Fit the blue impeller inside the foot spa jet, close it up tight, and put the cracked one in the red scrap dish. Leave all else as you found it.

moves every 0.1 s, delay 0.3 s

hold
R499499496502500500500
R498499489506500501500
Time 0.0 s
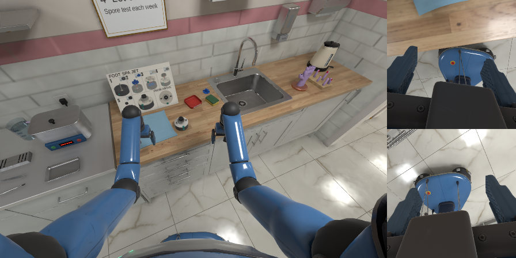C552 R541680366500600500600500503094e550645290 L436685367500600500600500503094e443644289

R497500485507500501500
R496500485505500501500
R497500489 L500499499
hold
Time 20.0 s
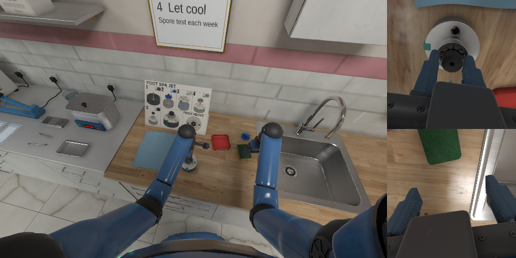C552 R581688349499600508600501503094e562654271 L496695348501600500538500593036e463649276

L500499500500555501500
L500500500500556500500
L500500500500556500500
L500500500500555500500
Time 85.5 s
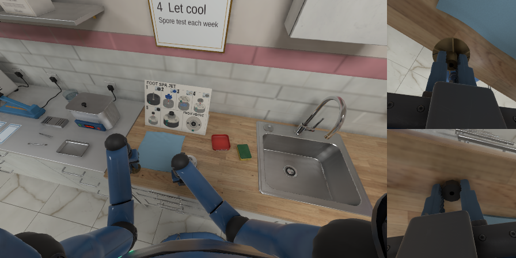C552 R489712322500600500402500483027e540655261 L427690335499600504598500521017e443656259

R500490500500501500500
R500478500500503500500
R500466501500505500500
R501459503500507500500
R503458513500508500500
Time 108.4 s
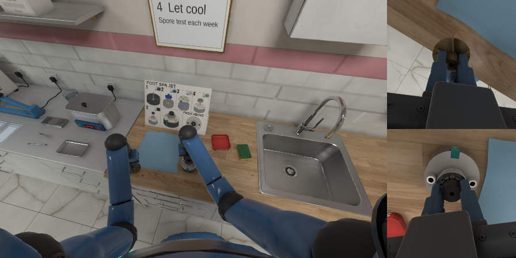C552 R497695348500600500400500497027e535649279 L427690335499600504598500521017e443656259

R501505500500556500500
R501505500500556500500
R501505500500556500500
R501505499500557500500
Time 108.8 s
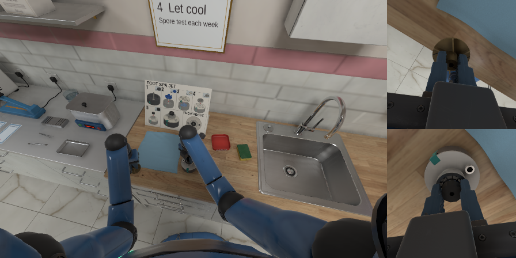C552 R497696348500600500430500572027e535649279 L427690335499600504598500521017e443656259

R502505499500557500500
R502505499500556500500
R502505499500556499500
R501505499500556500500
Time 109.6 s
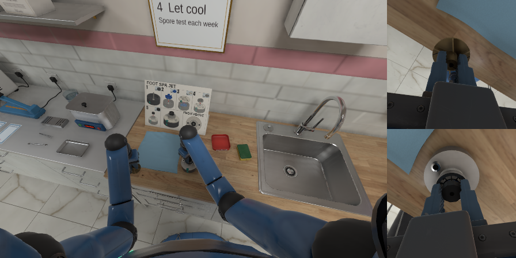C552 R497696348500600500579500561027e535649279 L427690335499600504598500521017e443656259

R501505499500556500500
R501505499500557500500
R501505499499556500500
R501505499500556500500
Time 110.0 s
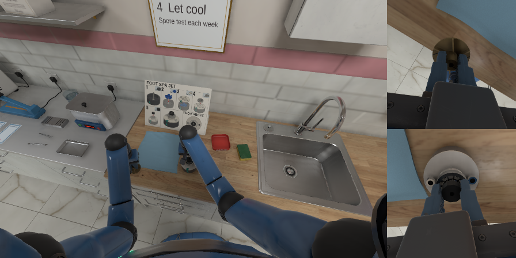C552 R497696348500600500598500481027e535649279 L427690335499600504598500521017e443656259

R501505499500556500500
R500504499500556500500
R500505499500556500500
R500504499500557500500
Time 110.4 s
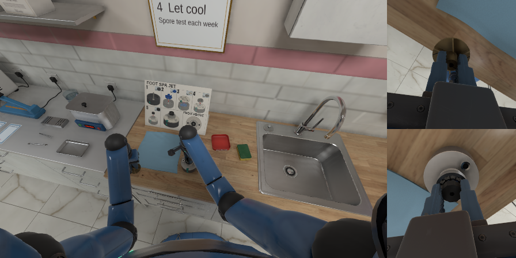C552 R497696348500600500551500414027e535649279 L427690335499600504598500521017e443656259

R500503499500557500500
R500502499500552500510
R500502499500532500509
R501502500500512500500
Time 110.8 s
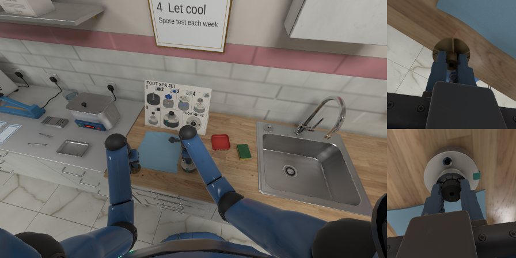C552 R497696348500600500469500405027e535649279 L427690335499600504598500521017e443656259

hold
R500500500
hold
R500499499500496500500
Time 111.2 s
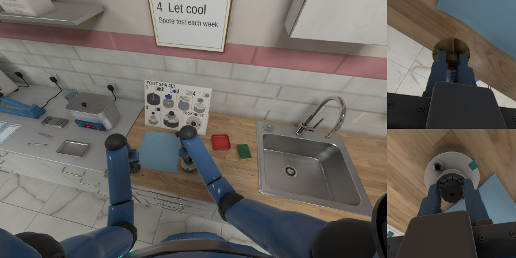C552 R497696348500600500434500425037e535649279 L427690335499600504598500521017e443656259

R500499499500476500500
R500499500500454500500
R500499500500444500500
R500499500500443500500
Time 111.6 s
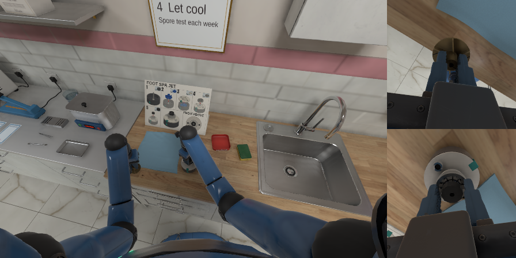C552 R497696348500600500440500420036e535649279 L427690335499600504598500521017e443656259

R500499500500443500500
R500500500499443500500
R500500500499443500500
R500500500500443500500
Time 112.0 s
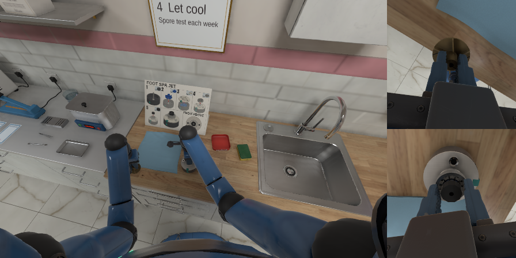C552 R497696348500600500519500402036e535649278 L427690335499600504598500521017e443656259

R500500500500443500500
R500500499500443500500
R500499499500443500500
R500499500500443500500
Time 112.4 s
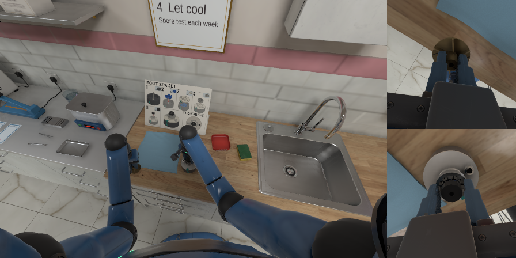C552 R497696348500600500587500451036e535649279 L427690335499600504598500521017e443656259

R500500500500442500500
R501500500500442500500
R501500500500443500500
R500500500500443500500
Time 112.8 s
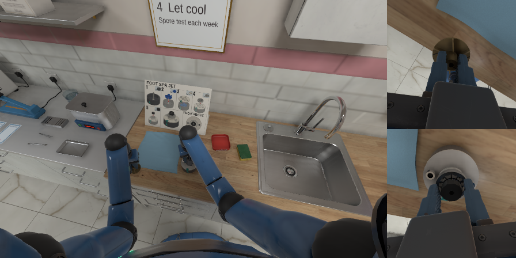C552 R497695348500600500593500536036e535649279 L427690335499600504598500521017e443656259

R500500500500443500500
R500499500500447500464
R500499499500467499500
hold
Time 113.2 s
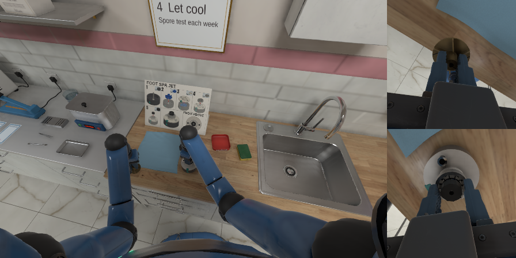C552 R497696348500600500532500595036e535649278 L427690335499600504598500521017e443656259

R500500500500499500500
hold
hold
hold
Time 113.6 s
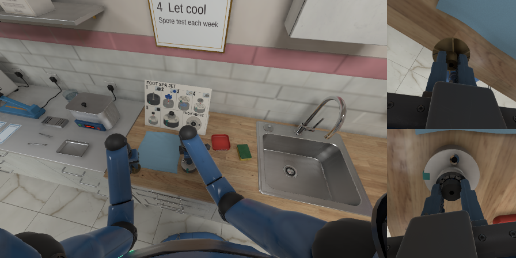C552 R497696347500600500493500600027e535649278 L427690335499600503598500521017e443656259

hold
R500503500500521500500
R501505499500543500500
R501505499500551500500
R501505499500551500500
R501505499500552500500
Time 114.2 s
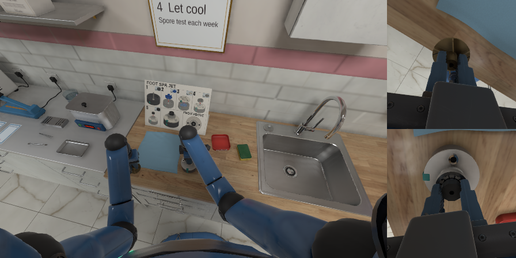C552 R497696348500600500506500600027e535649279 L427690335499600504598500521017e443656259

R500505499500552500500
R500505499500552500500
R500505499500551500500
R500505499500551500500
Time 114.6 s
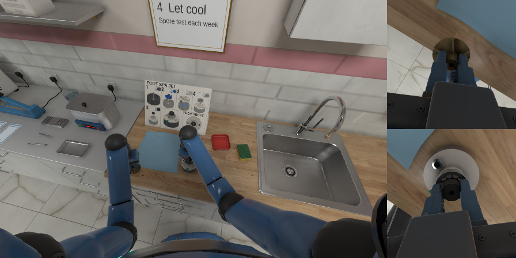C552 R497696348500600500574500568027e535649279 L427690335499600504598500521017e443656259

R500505499500552500500
R500505499500552500500
R500506499500552500500
R500508499500552500500
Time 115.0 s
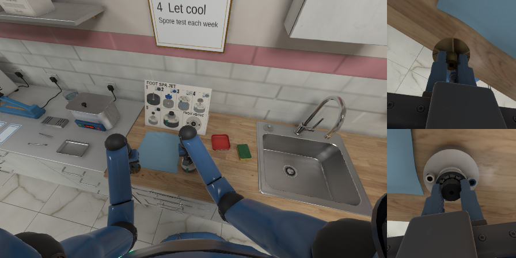C552 R497696348500600500600500497027e535649279 L427690335499600504598500521017e443656259

R500510500500551500500
R500511500500546500500
R500512500500542500500
R500512500500541500500
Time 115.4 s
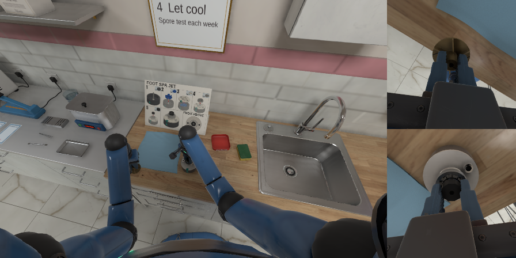C552 R496696348500600500568500427027e535649279 L427690335499600504598500521017e443656259

R500512500500541500500
R500512500500540500500
R500512500500538500500
R500512500500524500500
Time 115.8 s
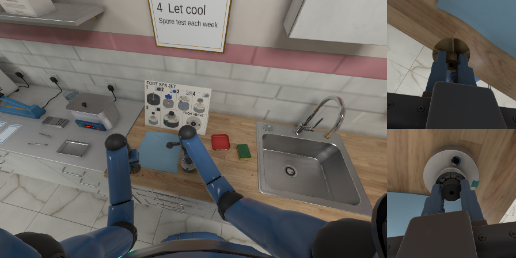C552 R496696349500600500510500400027e535649280 L427690335499600504598500521017e443657260

R501512499499509500500
hold
hold
R502507499
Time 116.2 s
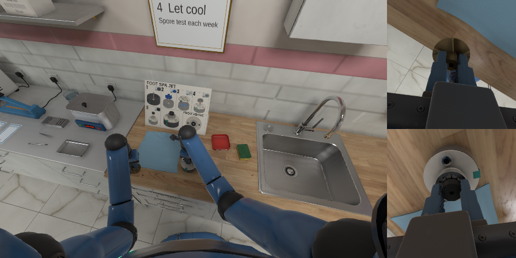C552 R496696349500600501461501408027e535649280 L427690335499600504598500521017e443656260

R502503499499501500517
R502502499
hold
hold
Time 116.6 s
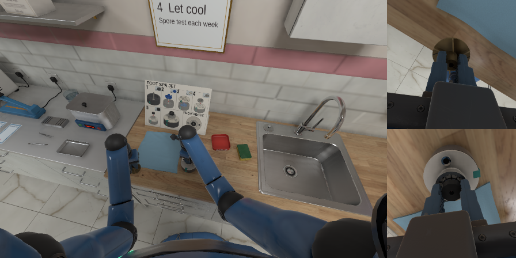C552 R496696348500600501460501408027e535649280 L427690335499600504598500521017e443656259

hold
hold
R500498500 L499500501
R500488500 L497501509
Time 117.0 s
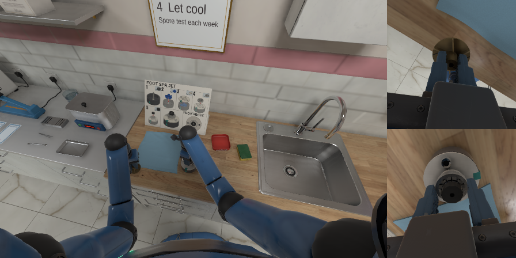C552 R497696348500600500459500409044e535649279 L427690335499600503598500521017e443656259

R503477501500501500500 L494502520
R516476503500503500500 L490503531499499500500
R532482505500505500500 L487504538
R544491506501506500500 L487504542499499500500
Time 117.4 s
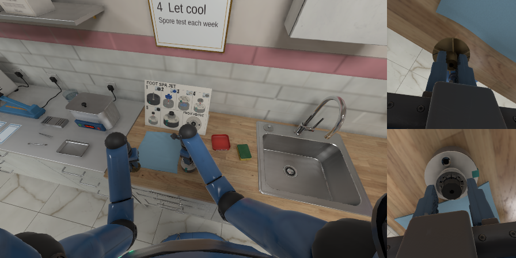C552 R497692348500600500459500409044e535649279 L427690338499600504598500521017e443656260

R550497507502506501500 L487503543
R552500506502506501500 L487502542500499500500
R548500506502505500500 L488503538500499500500
R538500505501504499500 L490502530
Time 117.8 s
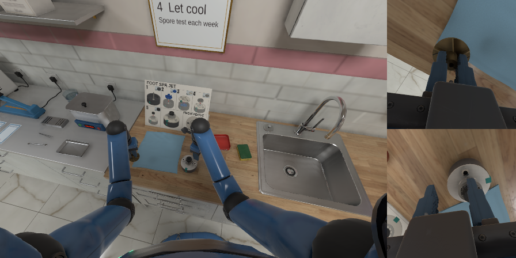C552 R512686350500600501452501412044e540650279 L421692355500600501597500522017e439651275

R527500503500504499500 L493501521500500500500
R514500501 L496501511
hold
R500499500
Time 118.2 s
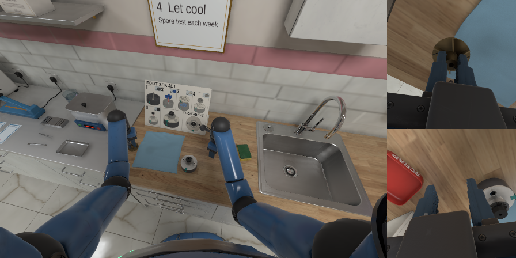C552 R531686352499600503446502416044e547652276 L416693370500600500597500523017e435642291

hold
hold
hold
hold
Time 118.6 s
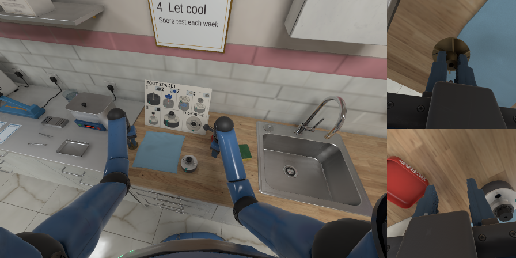C552 R533686353499600503445503417044e548652276 L416693372500600500597500523017e434640294

hold
L500500500
hold
hold
L505499490
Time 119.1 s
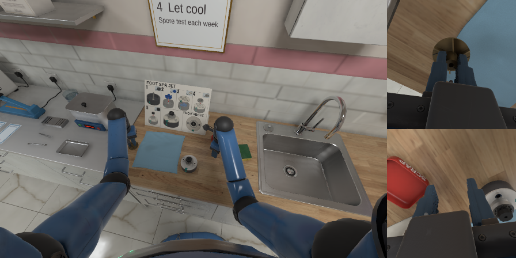C552 R533686353500600503445503417044e548652276 L416694371500600500597500523017e434640294

L510500478
L515501467
L518500459
L520500456
L519500458
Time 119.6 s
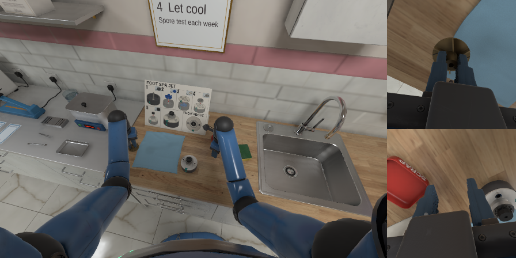C552 R533686353500600503445502417044e548652276 L418694367500600501597500523017e436643289

L514500467
L510500477
L505501489
L502501497
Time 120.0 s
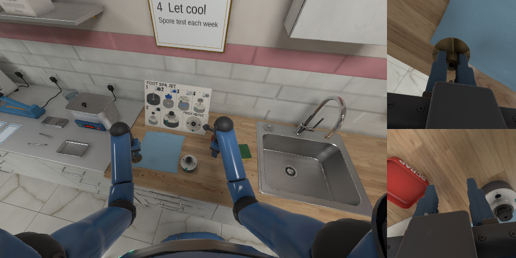C552 R533686353500600503445503417044e548652277 L426693349500600501597500523017e441652272

L500500500
hold
hold
hold
